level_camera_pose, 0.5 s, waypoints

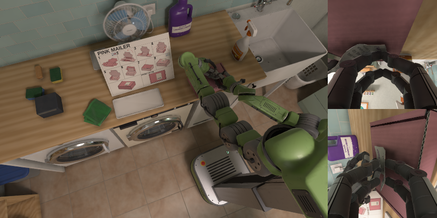R 350 1011 603, -32 59 74, 23 81 -54, 7, tips 18 -12 147, 18 11 147, -18 11 147, -18 -12 146. L 324 1025 672, 74 64 22, -28 -1 96, 0, tips 18 3 144, 18 -6 145, -18 -3 145, -18 6 145. Base. Camera 2021, 2 93 36, 100 -2 0
R587753401468559574523581446007t500500500i500500500m500500500r500500500 L581756418574564522472499596000t500500500i500500500m500500500r500500500 B500500500

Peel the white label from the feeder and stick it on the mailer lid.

R587753401468559574523581446024t500494500i500511498m500506500r500494501 L581757418574564522472500596000t500473483i500539472m500539471r500461472
